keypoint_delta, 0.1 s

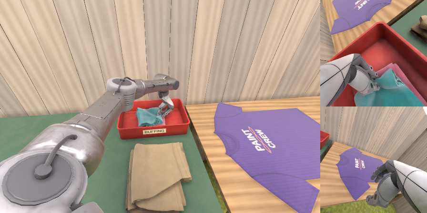R 508 376 153, -3 98 17, 44 -14 89, 48, tips 13 19 134, 25 83 136, 6 83 136, -12 83 131. L 7 603 743, -48 88 -6, -87 -48 -10, 7, tips 15 -31 136, 26 -52 135, 7 -55 137, -12 -52 131. Base. Head 38 35. Camera 658, 0 58 81, 100 0 0

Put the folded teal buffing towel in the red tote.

R500500500502499504498500496t500501500i500500500m500499500r500499500 L494498498505504502497499501t500497498i501485501m500485499r500478502 B500500500
